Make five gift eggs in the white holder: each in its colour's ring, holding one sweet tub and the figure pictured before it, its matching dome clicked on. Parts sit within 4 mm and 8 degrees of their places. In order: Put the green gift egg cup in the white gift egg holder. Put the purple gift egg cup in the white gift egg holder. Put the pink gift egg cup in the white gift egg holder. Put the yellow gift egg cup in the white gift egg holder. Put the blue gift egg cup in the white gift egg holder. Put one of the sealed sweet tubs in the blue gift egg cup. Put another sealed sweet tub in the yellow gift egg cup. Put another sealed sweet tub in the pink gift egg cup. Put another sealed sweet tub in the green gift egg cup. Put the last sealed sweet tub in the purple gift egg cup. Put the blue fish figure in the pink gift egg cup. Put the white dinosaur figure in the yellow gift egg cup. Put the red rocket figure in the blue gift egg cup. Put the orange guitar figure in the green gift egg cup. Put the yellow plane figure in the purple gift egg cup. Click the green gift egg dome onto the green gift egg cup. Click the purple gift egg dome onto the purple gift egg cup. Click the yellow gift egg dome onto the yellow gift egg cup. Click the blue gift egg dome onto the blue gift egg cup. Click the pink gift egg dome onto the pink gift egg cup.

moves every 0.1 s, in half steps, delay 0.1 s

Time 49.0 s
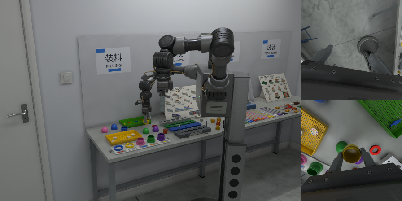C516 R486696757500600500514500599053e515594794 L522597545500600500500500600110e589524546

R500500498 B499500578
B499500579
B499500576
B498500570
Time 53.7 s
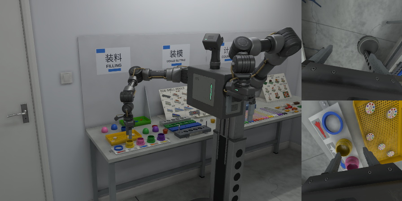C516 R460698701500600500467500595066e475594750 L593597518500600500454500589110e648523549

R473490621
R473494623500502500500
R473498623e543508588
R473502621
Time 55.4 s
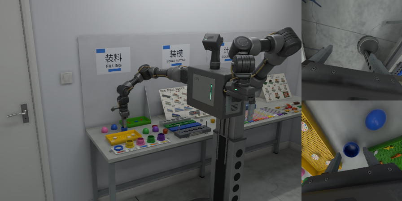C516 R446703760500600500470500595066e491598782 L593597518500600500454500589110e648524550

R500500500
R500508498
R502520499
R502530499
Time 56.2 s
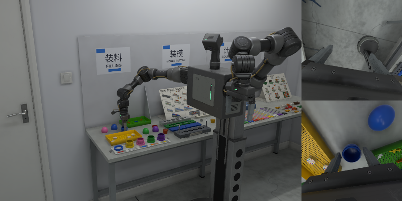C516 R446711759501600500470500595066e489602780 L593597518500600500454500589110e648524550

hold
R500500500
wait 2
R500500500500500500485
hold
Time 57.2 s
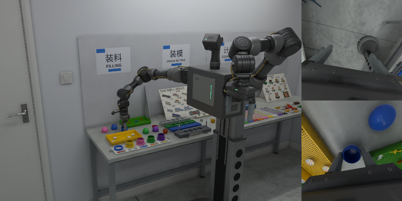C516 R446711759500600500470500595053e489602780 L593597518500600500454500589110e648524550

R500464498
R500448498
R501444486e508470510
R498450465e497474495
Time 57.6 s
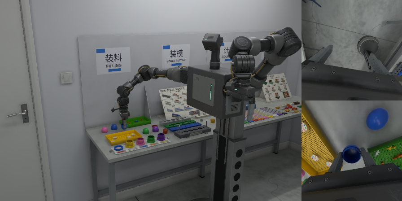C516 R446702759500600500470500595053e491598783 L593597518500600500454500589110e648524550

R497462434e483480475
R495472406e469486458
R495480392500498500500
R496486386
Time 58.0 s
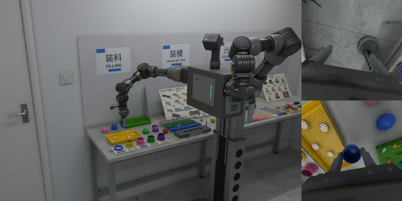C516 R446696742500600500470500595053e486595776 L593597518500600500454500589110e648524550

R497490384
R497494384
R496498386
R495500384
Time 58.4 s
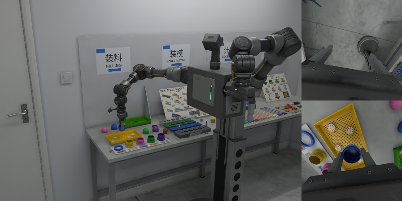C516 R445694720500600500469500595053e478595761 L593597518500600500454500589110e648524550

R496504386e468504408
R496506386e470504402
R496510388
R496516388
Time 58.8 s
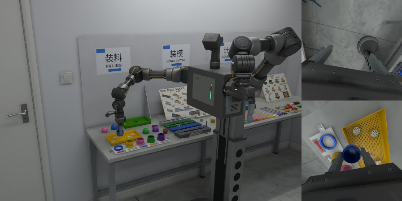C516 R444696697500600500469500595053e473596742 L593597518500600500454500589110e648524549

R495522398
R497528415
R497530442
R501528471
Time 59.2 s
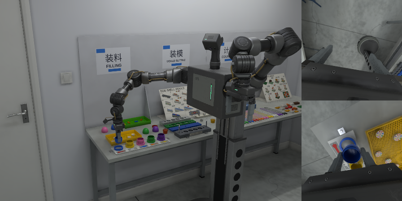C516 R444701680500600500469500595053e472601725 L593597518500600500454500589110e648524549

R500520492
R500510502
R500504502
hold
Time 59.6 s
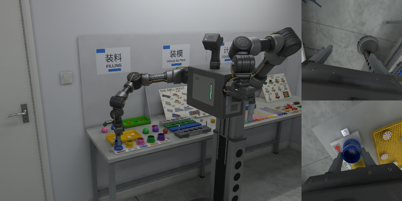C516 R444704679500600500469500595053e472603724 L593597518500600500454500589110e648524549

hold
R500508500
R500516500
R500524500
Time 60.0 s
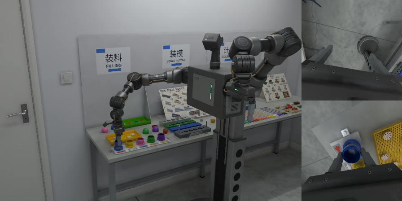C516 R444705679500600500469500595053e472604723 L593597518500600500454500589110e648524549

R500524500
R500520500
R500512500
R500504500
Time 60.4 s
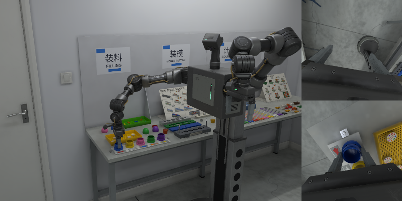C516 R444709679500600500469500595053e472607722 L593597518500600500454500589110e648524549

hold
hold
R500500502500502500509
hold
R500500500
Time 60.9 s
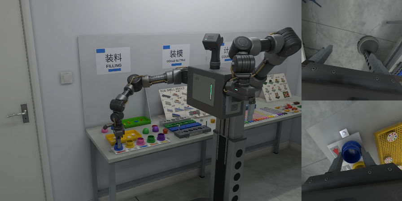C516 R444709679500600500470500595058e472607722 L593597518500600500454500589110e648524549

hold
R500492500
R500478500
R500464502
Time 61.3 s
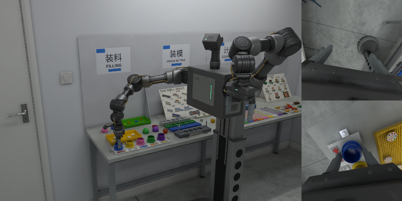C516 R444707679500600500470500595062e472606723 L593597518500600500454500589110e648524549

R497456505
R488460526
R475470556
R462486583
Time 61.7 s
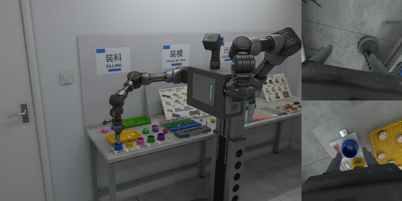C516 R442700683500600500470500595062e472601728 L593597518500600500454500589110e648524549

R453502602
R454516600e504498544
R461526585e505510532
R472528557e503516515
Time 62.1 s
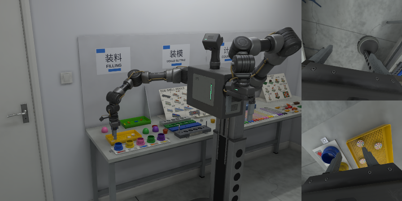C516 R433702702500600500470500595062e472601737 L593597518500600500454500589110e648524549

R487530530
R494522507
R500512502
R500504500
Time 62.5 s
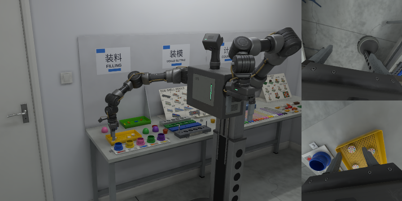C516 R431707706500600500470500595062e473604737 L593597518500600500454500589110e648524550

hold
hold
R500498500500500500473
hold
hold
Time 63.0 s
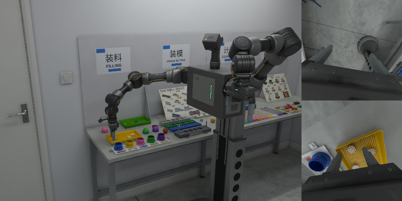C516 R431707706500600500470500595062e473604737 L593597518500600500454500589110e648524550

hold
R500500500
hold
R500502500
R502508500
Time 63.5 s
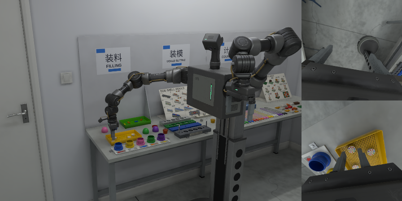C516 R431707706500600500470500595035e473604737 L593597518500600500454500589110e648524550

R502516500
R502526500
R500530500
R500524500
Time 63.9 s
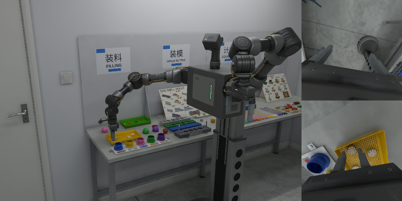C516 R431710706500600500470500595035e473607736 L593597518500600500454500589110e648524550

R500514500
R500508500
hold
R500500500
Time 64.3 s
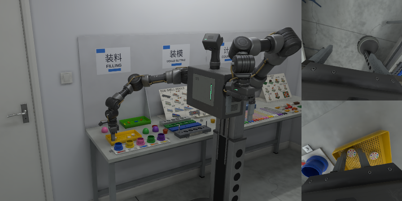C516 R431713706500600500470500595035e473609735 L593597518500600500454500589110e648524550

hold
hold
R500500500500500500488
hold
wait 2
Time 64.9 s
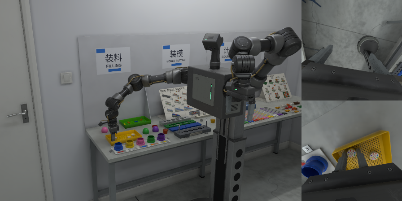C516 R431713706500600500470500595025e473609735 L593597518500600500454500589110e648524550

R500492500
R500482500
R500466500
R502454500
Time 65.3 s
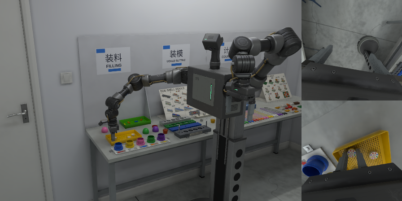C516 R431711706500600500470500595025e473606736 L593597518500600500454500589110e648524550

R507448489500506500500
R513454470500514500500
R525464444500522500500
R537472422500528500500
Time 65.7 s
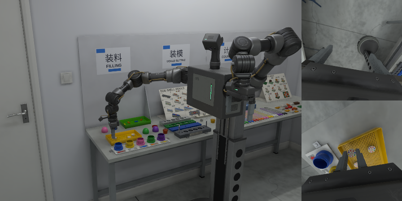C516 R433702703500600500476500597025e472601737 L593597518500600500454500589110e648524550

R542480407500530500500
R542492407500530500500
R537506420500528498500
R528518441500522498500
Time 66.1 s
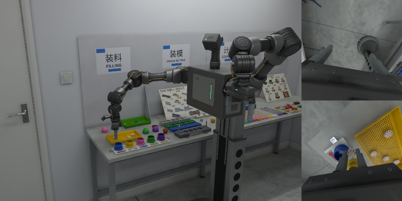C516 R441699685499600500496500600025e472602729 L593597518500600500454500589110e648524550

R516524467500514500500
R508524485
R503520497
hold
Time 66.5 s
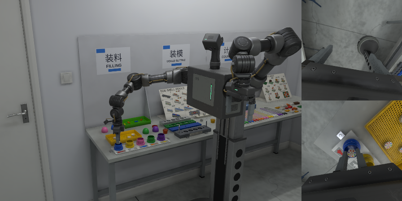C516 R444703679500600500504500600025e472606725 L593597518500600500454500589110e648524550

hold
hold
R498500500500500500510
Re500494498
R500500502
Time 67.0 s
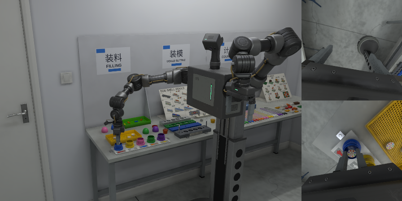C516 R444704679500600500504500600025e472606724 L593597518500600500454500589110e648524550

hold
R502498500
R500490500500502500500
R499480504500504500500
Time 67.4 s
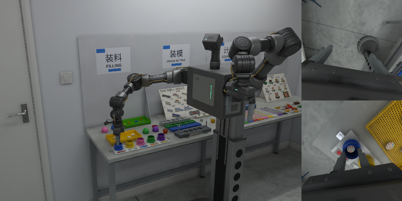C516 R444704679500600500504500600035e472605725 L593597518500600500454500589110e648524550

R494474523500510500500
R489474547500516500500
R480482575500524500500
R474492594498530500500
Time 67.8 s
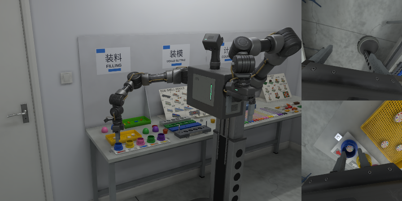C516 R442699685500600500512500599035e472602732 L593597518500600500454500589110e648524550

R471502606500534500500
R471508606500534500500
R474514603500534500500
R474520601500532500500
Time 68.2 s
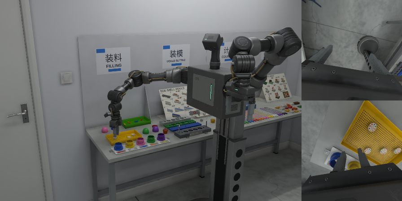C516 R437699705500600500534500594035e474603746 L593597518500600500454500589110e648524550

R477524589500528500500e511510540
R481528572500524500500e509508525
R487526544500518500500e502512509
R494522523500510500500
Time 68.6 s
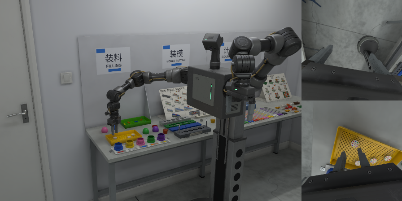C516 R432704721500600499551500586035e476605752 L593597518500600500454500589110e648524549

R499512506502504500500
hold
R500500498500500500500
hold
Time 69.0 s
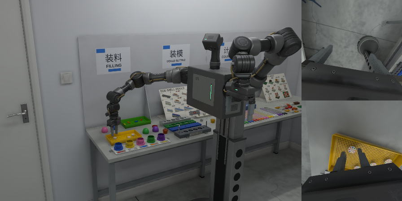C516 R432707723500600500554500584035e476606752 L593597518500600500454500589110e648524550

R500500502
R502504500
R502512500
R502522500
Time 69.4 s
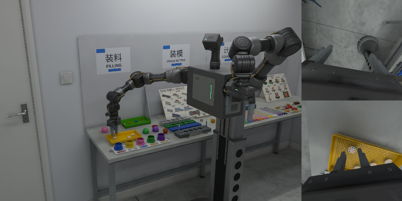C516 R432707723500600500554500584035e476607752 L593597518500600500454500589110e648524550

R502528500
R502528500
R500520500
R500512500
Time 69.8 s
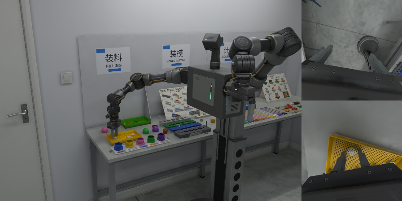C516 R432712723500600500554500584035e476610750 L593597518500600500454500589110e648524550

hold
hold
hold
R500500500500500500488
hold
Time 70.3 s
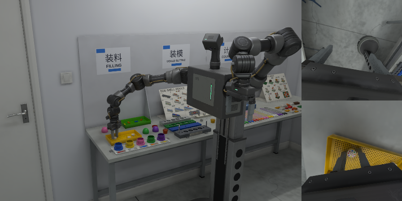C516 R432713723500600500554500584035e476611750 L593597518500600500454500589110e648524550

hold
hold
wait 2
R500492500
R500480500
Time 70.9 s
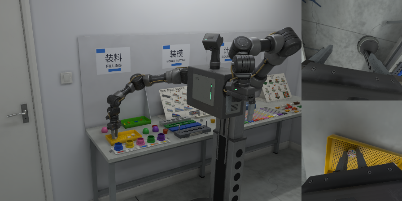C516 R432713723500600500554500584025e476610750 L593597518500600500454500589110e648524550

R502464500
R504452499
R514448485500504500500
R533452463500506500500
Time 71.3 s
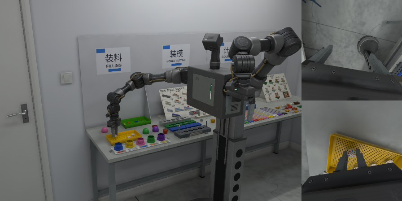C516 R433706723500600500554500584025e476605753 L593597518500600500454500589110e648524550

R554462439500508500500
R567472423500510500500
R574478415500512500500
R578484412500512498500e490498471
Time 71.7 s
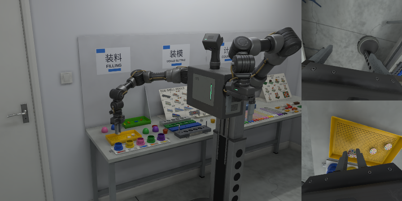C516 R443699711499600500559501581025e476603754 L593597518500600500454500589110e648524550

R578492414500512498500e487500458
R573500417500512498500
R562512430500510500500
R547524449500508500500
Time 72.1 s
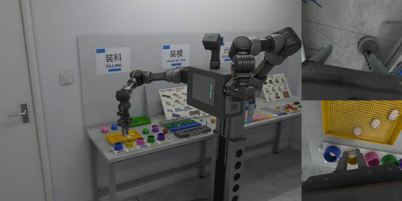C516 R458698694500600500565500576025e474604745 L593597518500600500454500589110e648523549

R527530472
R511530488
R502524499
hold
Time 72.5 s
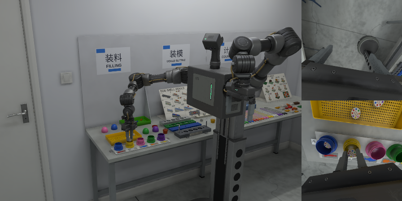C516 R463703689500600501567500574025e474609742 L593597518500600500454500589110e648523549

hold
hold
R500500500500500500510
hold
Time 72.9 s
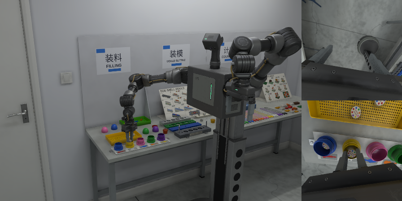C516 R463704689500600500567500574025e474609742 L593597518500600500454500589110e648523549

hold
hold
R500494502
R500482502499502498500
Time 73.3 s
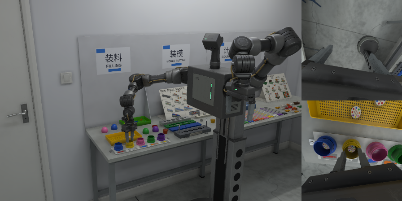C516 R463704689500600500567500574035e474609742 L593597518500600500454500589110e648523549

R493474511499504498500
R482474531498508500500
R470486557500512500500
R458500583500516500500
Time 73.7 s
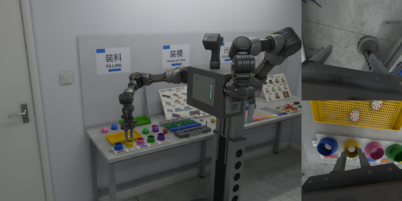C516 R461700692500600499570500571035e475606748 L593597518500600500454500589110e648523549

R452516589500518500500
R455528584500518500500e514502544
R468532558500514500500
R482528531
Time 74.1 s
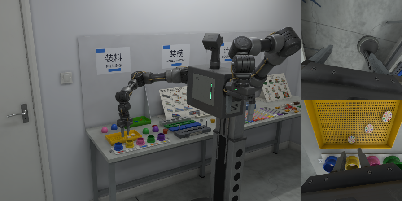C516 R452703709501600499578500563035e478606757 L593597518500600500454500589110e648524549

R493522511
hold
hold
hold
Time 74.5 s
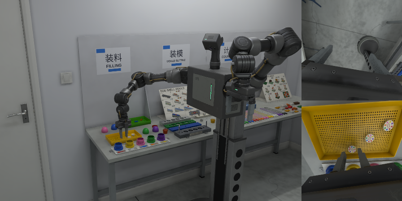C516 R450707711501600499579500561035e478608757 L593597518500600500454500589110e648524550

R501508502502502500500
R501518502
R502526500
R500530500
